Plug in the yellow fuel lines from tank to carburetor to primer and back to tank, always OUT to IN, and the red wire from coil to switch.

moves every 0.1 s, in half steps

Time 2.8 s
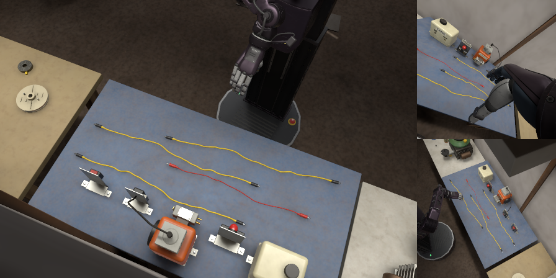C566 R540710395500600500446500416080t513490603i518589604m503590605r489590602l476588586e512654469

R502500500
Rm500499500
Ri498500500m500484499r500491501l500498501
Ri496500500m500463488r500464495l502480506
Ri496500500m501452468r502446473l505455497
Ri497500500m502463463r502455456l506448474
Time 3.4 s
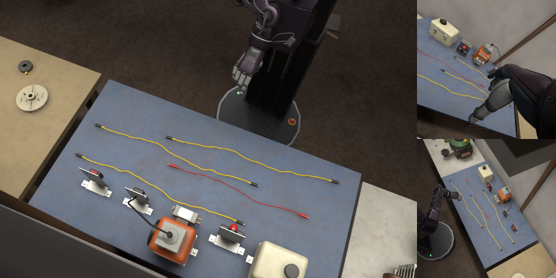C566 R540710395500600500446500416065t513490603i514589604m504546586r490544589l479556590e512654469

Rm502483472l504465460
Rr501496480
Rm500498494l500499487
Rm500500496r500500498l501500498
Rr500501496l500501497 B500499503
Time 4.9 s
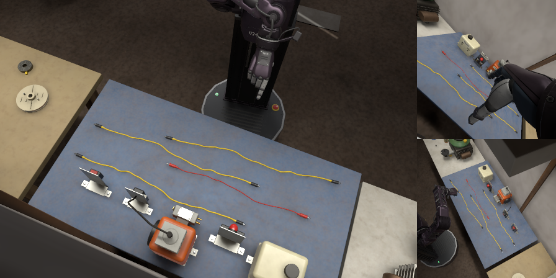C566 R550710392500600500478500402061t513489603i513589604m505537563r492534556l482533550e499654454

B506457578
B506456581
B506456581
B506456581
B506457578
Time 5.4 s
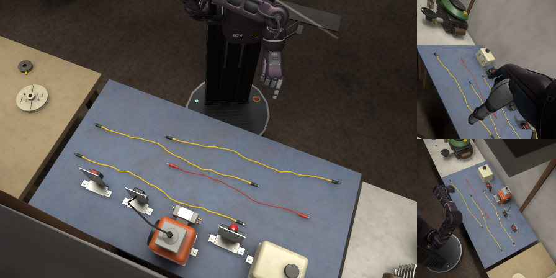C566 R558710393500600500508500400061t513489603i513589604m505537563r492534556l482533550e492654436

B505458577
B505461572
B505464568
B504466563
B503470556
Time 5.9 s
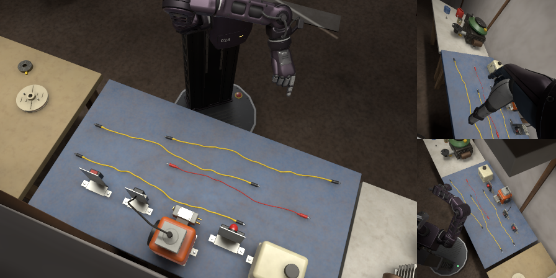C566 R566710395500600500533500406061t513489603i513589604m505537563r492534556l482533550e490654420

B503474548
B502478540
B501483531
B501488522
B501493513
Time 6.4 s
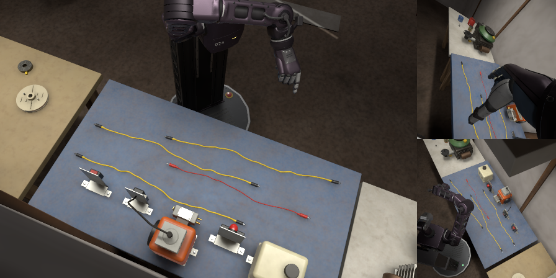C566 R569710397500600500545500411061t513489603i513589604m505537563r492534556l482533550e491654411

hold
hold
hold
hold
hold
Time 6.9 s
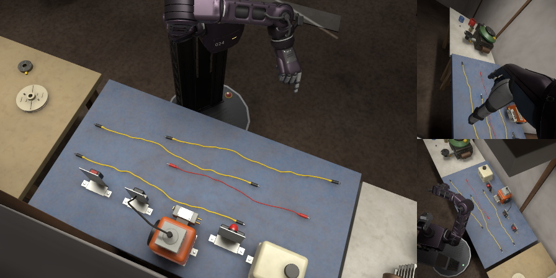C566 R569710397500600500545500411061t513489603i513589604m505537563r492534556l482533550e491654411

hold
R504500502500498500500
R510498503502492496500
R514496503504486494500e492520474
R516496501503482490500e490530461
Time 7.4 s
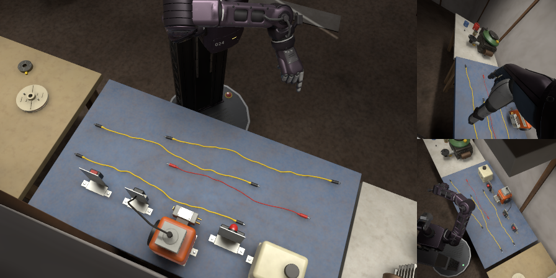C566 R571710397503600502551500414061t513489603i513589604m505537563r492534556l482533550e490656408

R518496495505478488500e483538453
R513496487503476486500e477548447
R504500474501478484500e466560440
R494504460497478482500e458572438
R483506447495480480500e448586439
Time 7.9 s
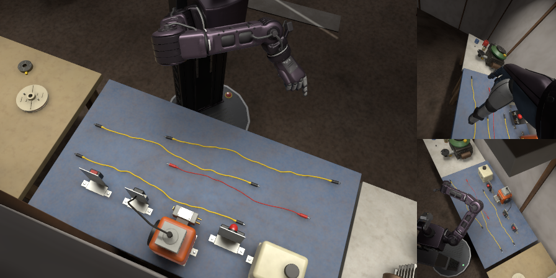C566 R572710390517598504568492427061t513489603i513589604m505537563r492534556l482533550e483670394

R474508433491486479500e441594445
R461512420487492477500e433606452
R447518409481498479500e426610464
R426524398475506483500e417610481
R405528391471514488500e410604499
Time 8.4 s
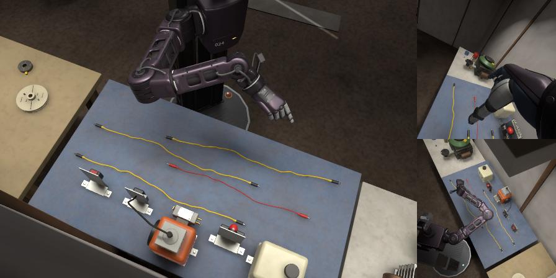C566 R558714365534593489566467432061t513489603i513589604m505537563r492534556l482533550e465698383

R383532389466520494500e407602515
R363536392462526504500e404590532
R346536403459532514500
R333530418455534525500
R324518436454536535500
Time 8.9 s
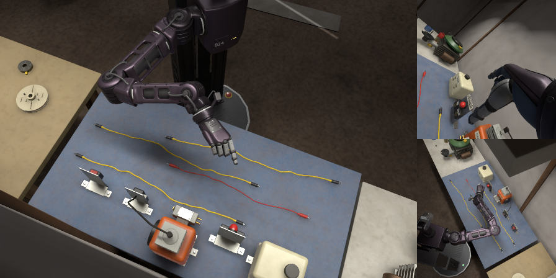C566 R516722337515584447553448433061t513489603i513589604m505537563r492534556l482533550e438717394

R321504452457536545500
R330494472461536552500
R341494491465540554500e442498570
R358488510469542554500e454492563
R381478521473538552500e465486556
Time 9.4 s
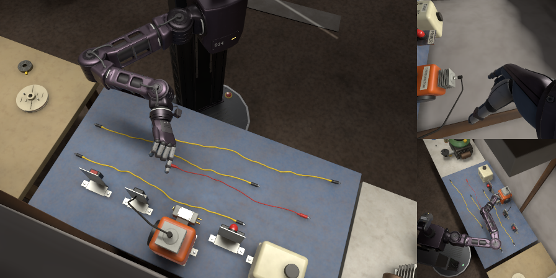C566 R470719333458555428554451432061t513489603i513589604m505537563r492534556l482533550e420716413

R407466527473532548500
R432458530473526546500
R454454529474518542500
R473454526478512535500e498400534
R487458523482508531500e506386528
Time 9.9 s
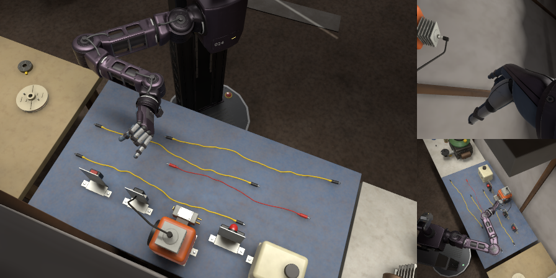C566 R453710340431522431556456430061t513489603i513589604m505537563r492534556l482533550e414712424

R505450522480504533500e513386517
R521450519482500531500e516408507
R523470511487498523500e514446501
R508490504
hold
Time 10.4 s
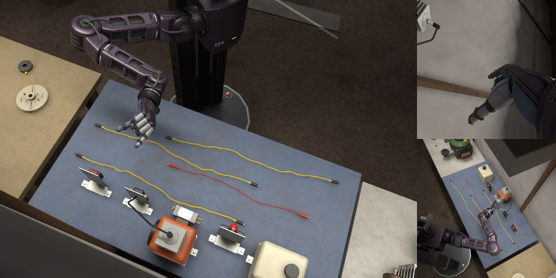C566 R454701343429502430563459434061t513489603i513589604m505537563r492534556l482533550e416696426

hold
hold
R504500500
hold
R506496498498500498500
R512486497494498494500
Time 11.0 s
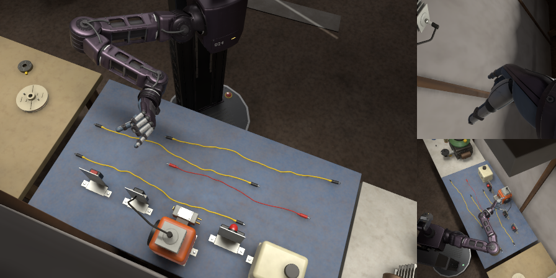C566 R455701343429503430563458435061t513489603i513589604m505537563r492534556l482533550e416697426

R518476495491494490500
R524466495487492485500
R526456494483490479500e501544478
R528446494479490475500e500554472
R526436498474488473500e510558465
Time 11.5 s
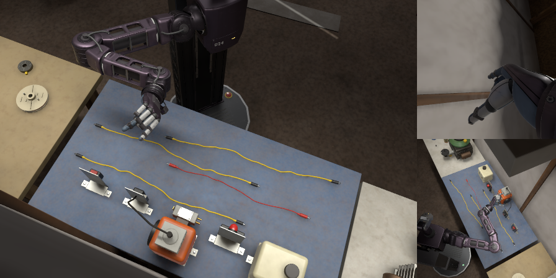C566 R461690341435504424558438447061t513489603i513589604m505537563r492534556l482533550e416706420

R522426503472488468500
R516416507470488462500
R507410512467488458500e535566448
R495410516467488454500e543566445
R479412521467488450500e559564440
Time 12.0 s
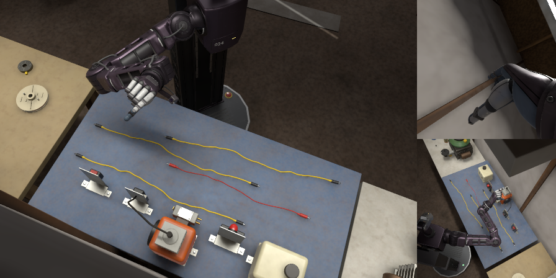C566 R462667343446504416532409475061t513489603i513589604m505537563r492534556l482533550e425724407

R465418524467488446500e572558438
R453432525469490442500e584550437
R443448521472488440500e597544438
R439466514476488437500e611534439
R436484506480488435500e617520445
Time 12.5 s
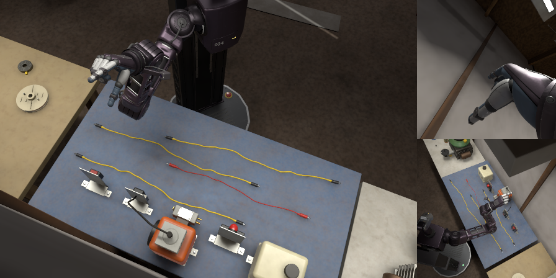C566 R449653348458508409484401498061t513489603i513589604m505537563r492534556l482533550e449736389

R428502504480490429500e623506453
R405524514477498415500e634492458
R379558529474514401500e632474468
R374594543482532399500e623466479
R395620552497542410500e606456490
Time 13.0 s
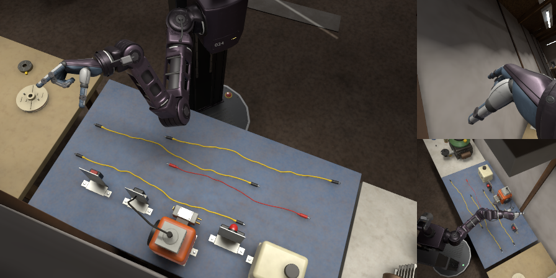C566 R422665353464519408419444520061t513489603i513589604m505537563r492534556l482533550e482732379

R427630556514542427500e590458497
R457632559526538438500e578452503
R483630559535532446500e573454508
R505622556539524452500e561458510
R519608549542518457500e555460511
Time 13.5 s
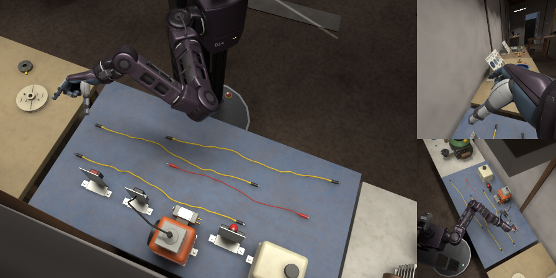C566 R412701367461559430409487540061t513489603i513589604m505537563r492534556l482533550e503721380

R529594542540512464500
R536578538536506470500
R536564534533502474500
R532550528529500478500e543450518
R527534522523500483500e545436519
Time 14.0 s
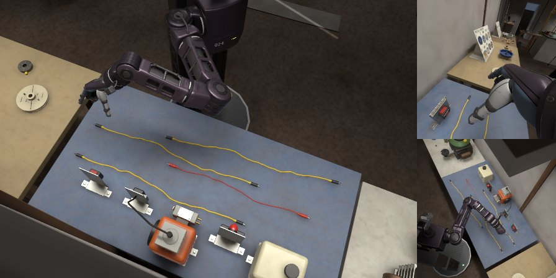C566 R422723378479588457409499542061t513489603i513589604m505537563r492534556l482533550e513715383

R523520517515498489500e525466513
R511512509508500496500
R502504504504500498500
hold
hold
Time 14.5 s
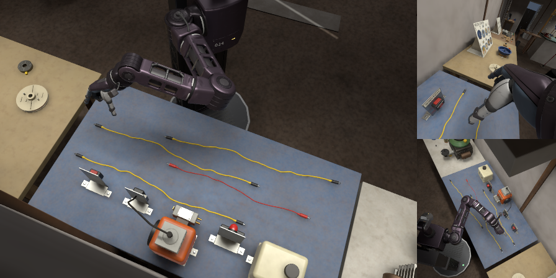C566 R424726380482591462409500542061t513489603i513589604m505537563r492534556l482533550e516711385

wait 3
R502498504
hold
hold
R502498502
hold
R500502502t500505501i500495501
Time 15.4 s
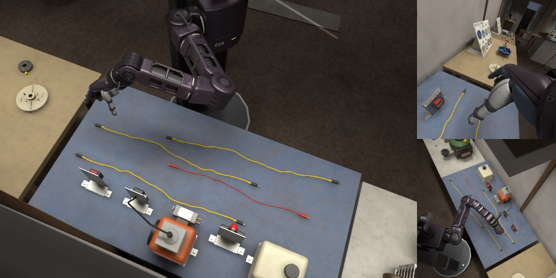C566 R425725380482591462409500542061t513489603i513589604m505537563r492534556l482533550e517711385

R492520498500502500500t500510499i499489497
R484542493500506500500t500511496i500487494
R473566488500508500500t500513490i500486487
R467584484498510500500t500512488i500489489
R463592482498510500500t500512490i500490493
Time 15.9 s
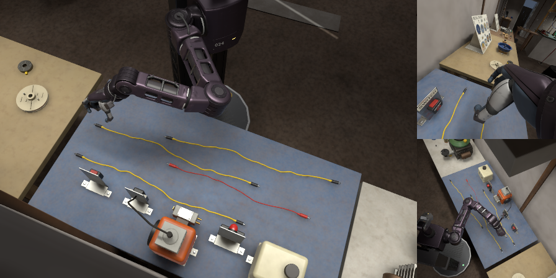C566 R419739377481591463412500547034t513506596i513569594m505537563r492534556l482533550e513721383

R463594482500510500500t501511495i501490498
R463594482500512502500t501509498i502488500
R463594482500512502500t501509500i501496500
R465592482500512500500t500503499i500499499m500500499r500500499
R465586484498510500500t500499500i500497500r500501500
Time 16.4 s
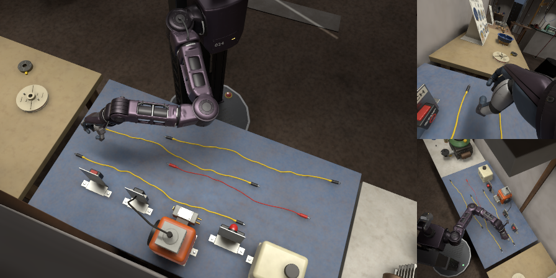C566 R408765371476591465417500556015t514520591i514559592m505537563r492534556l482533550e505738383

R469576488498508500500t500503500i500499500r500501500
R475564489500508500500t500500499i501494499r500500499
R483546491500506500500t500502500i500498500r500499500
R488532495t501503500m500500501
R494516498t500503499i500498499m500499500
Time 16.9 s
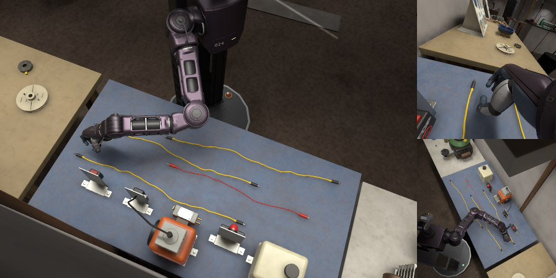C566 R402781368474591466421500561012t514521591i515554591m505537562r492533555l482533550e498747385

Rt500503500i500500501
R502498502500502500500t500502499i501497499r500501500
Rt500501501i500501501
Rm500501501
R498502500t500504500i500496500
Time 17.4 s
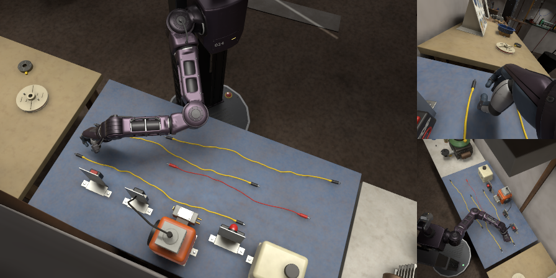C566 R401782368474591467421500561008t514524591i515554592m505536562r492534555l482533550e498747385

R492512492i500495500
R483526485t500504500
R475540477i500497500
R470546472t500502500
R475546475t500502500
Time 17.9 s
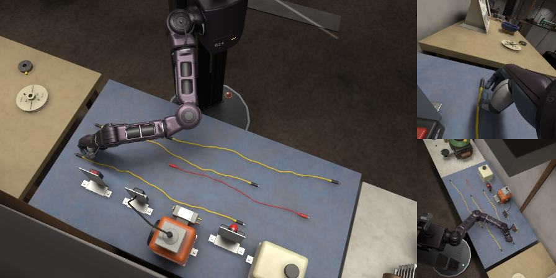C566 R396790363474591467421500561001t514529591i515548592m505537563r492534555l482533550e491751386

R481542481498498502500t500499499i500498499
R489532491t501503498i501495498m500500498r500500499l500500499
R498522500t500501499i500498499m500500499r500499500l501500500
R507512514t501505498i501496498m500500498r500500499l500500499e504500502
R514504527t500501501i500503501m500500501r500500501l500500501e516498501
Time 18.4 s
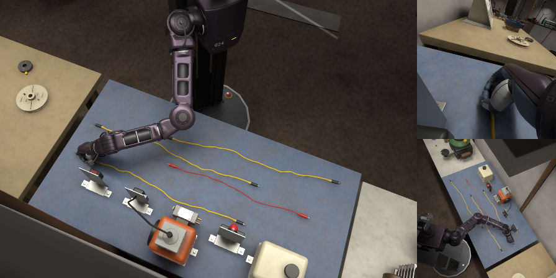C566 R393798361474590466421500561000t515531589i516545590m505537561r492534555l482533549e487754387

R518500541i499503502
R519500551i499504503
R521498551i499503502
R521498549
R516500541
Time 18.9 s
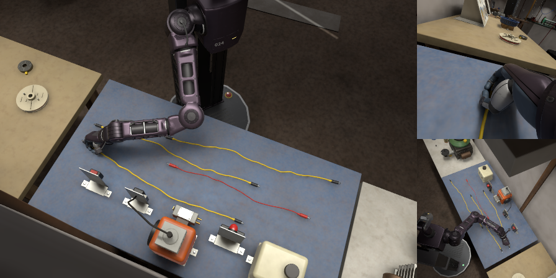C566 R398798372474590466420500561000t515532590i515548592m506537562r492534556l482533550e496756389

R512496529i500500499
R507480516502502500500i500499499
R504462504502506500500t500494500i500505499
R506462500500516498500t499493500i499506500
R508470500500528498500t500493500
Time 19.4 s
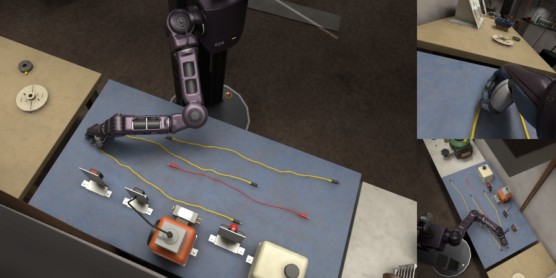C566 R400793377472591468424500565003t515528590i515552592m506537562r492534556l482533550e498753388

R510480501502534498500
R510484501504536498500
R510486501502536498500
R510486501502536498500
R510488501502536496500
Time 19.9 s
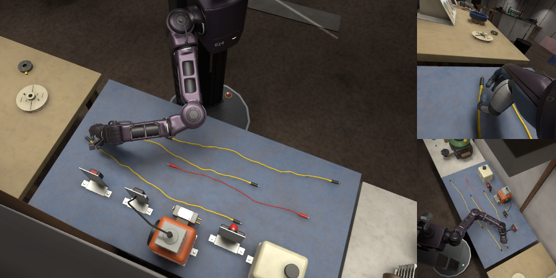C566 R403788377466592480449500586008t515524590i515554592m506537562r492534556l482533550e496748385

R510488501502536496500
R510488503500536496500e477472485
R512486503500536498500e477460481
R512486501500536498500e473460484
R510488501500534496500e469460486
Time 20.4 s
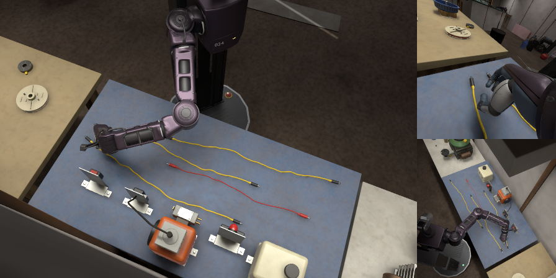C566 R405785378464593493481500598008t515524590i515554592m506537562r492534556l482533550e490741382

R508490502500530496500e471462488
R506490502500524498500e477466491
R506492502500518498500e478476493
R504494502500512498500e482480495
R504498502500506500500
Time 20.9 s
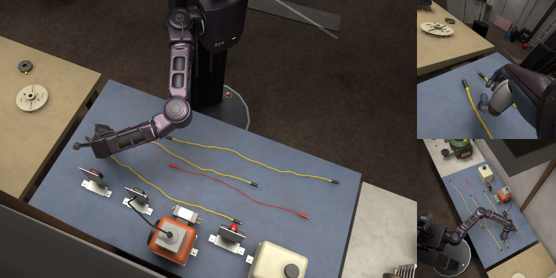C566 R407783378465594501502500600008t515524590i515554592m506537562r492534556l482533550e485732379

R502498502500502500500
hold
hold
R490510507500508504500e482500501
R477522511501516510500e466502502
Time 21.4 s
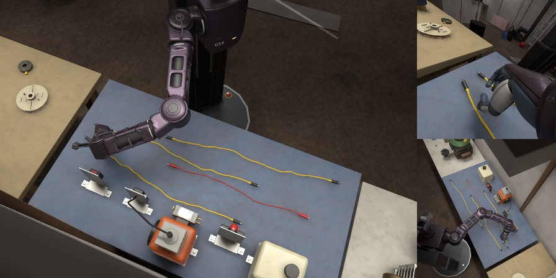C566 R406785379463593503507500600008t515524590i515554592m506537562r492534556l482533550e483732379

R467532514501522514500e448506503
R463538514501524514500e440508508
R467544514501522512500e439516512
R475546512501516510500e449528515
R486538507500508506500
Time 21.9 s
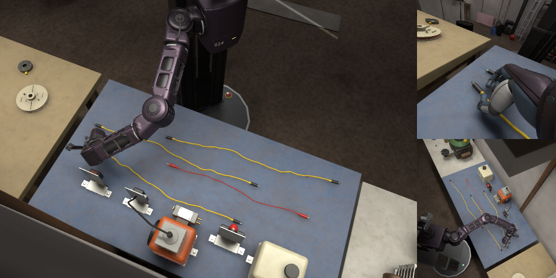C566 R397796382455588512525500597008t515524590i515554592m506537562r492534556l482533550e469736382

R494528504
R500514502
hold
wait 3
R500502502
R500506502
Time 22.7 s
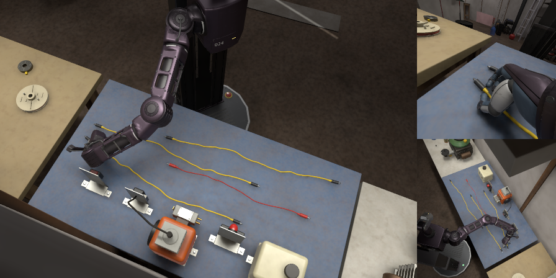C566 R396799382454588512525500597008t515524590i515554591m506537562r492534556l482533550e467739383

hold
hold
Ri500501501
Rt499500501
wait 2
R500502502t499500501
R500500502t499505501i500496501
hold
Ri500495500
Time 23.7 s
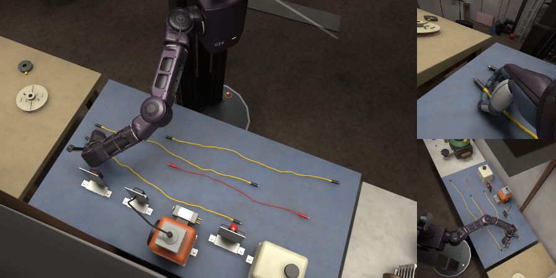C566 R396799382454588511525500597006t515526591i515553592m506537562r492534556l482533550e467739383

Rt500502500i501495500
Rt500497499i500499499
Rt500501498i501496498m500500499r500500499l500500499
Rt500505497i501493496m500500497r500500497l501500498
Rt500508497i501492497
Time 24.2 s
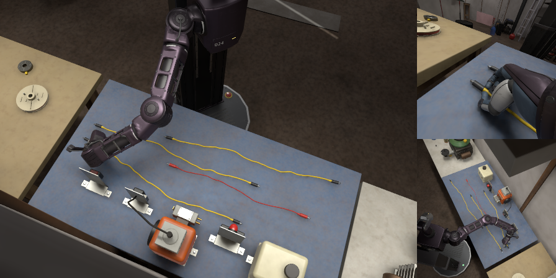C566 R396799382454588511525500597001t515528589i516547590m506537561r492534555l482533549e467739383

Rt500506498i501495498m500500497l501501498
Rt500503500i500498500m500500497r500500498l501500498
Rt500502500r500500498l500500498
Rm500500497r500500498l500500498
Rt500503499i501497499r500500498
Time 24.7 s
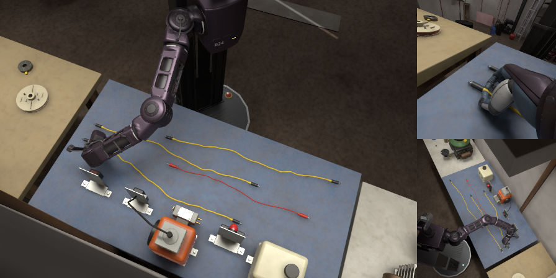C566 R396799382454588511525500597000t515530590i516546591m506537557r492534552l482533546e467739383

R500496502l500501499
R502484502
R502470502
R502450502r500501499l500501499e505456488
R502434502e505442486
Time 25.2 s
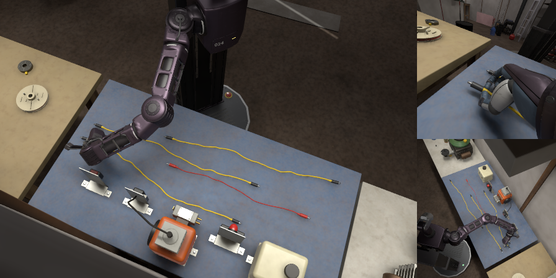C566 R396794382454588511525500597000t515529590i516546591m506537556r492534550l482534545e469734381

R500430504e507450490
R500432504e506458492
R502444502
R502454502
R502474502
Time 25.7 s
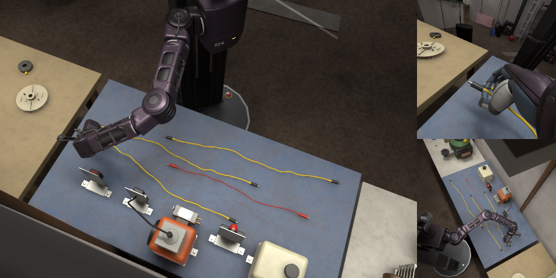C566 R396777382455588511525500597000t515529590i516546591m506537556r492535549l482535544e471723379

hold
hold
hold
B501501501
B505505505
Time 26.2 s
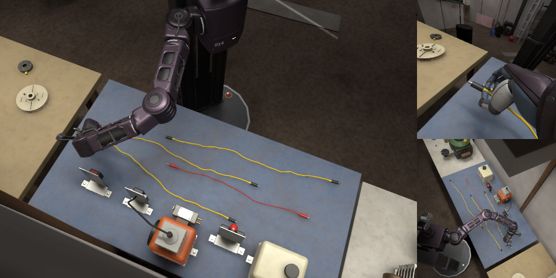C566 R397776382455588511525500597000t515529590i516546591m506537556r492535549l482535544e472722379

B512513514
B520523524
B528532534
B534540541
B538545546
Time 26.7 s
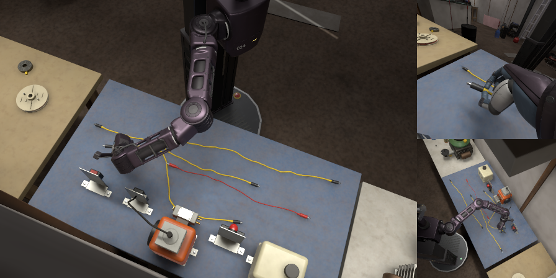C566 R431776364453588506513500599000t515530590i516546591m506537556r492535549l482535544e501722371

B540548549
B541549550
B540547549
B537543545
B533538540
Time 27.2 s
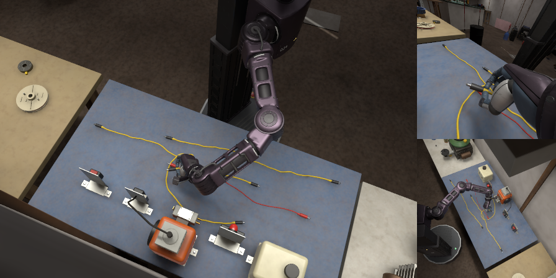C566 R487776345453588498495500600000t514530590i516546591m506537556r492535549l482535544e555722365

B527532533
B520523524
B511513513
hold
hold
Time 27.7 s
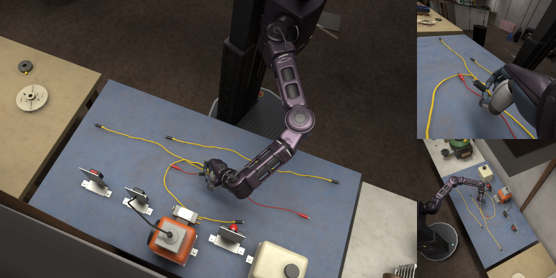C566 R506776342453588495489500599000t514530590i516546591m506537556r492535549l482535544e578723365

hold
hold
hold
hold
hold
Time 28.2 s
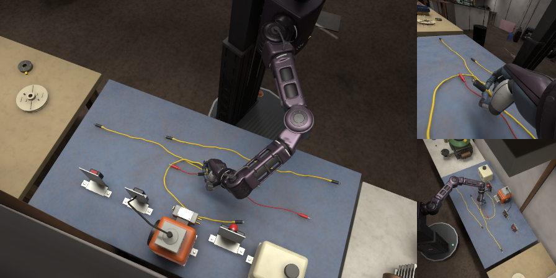C566 R506776342453588495489500599000t514530590i516546591m506537556r492535549l482535544e578722366

hold
R498498500500492500500
R494498496500482498500
R492500492500472498500
R487500491500466498500
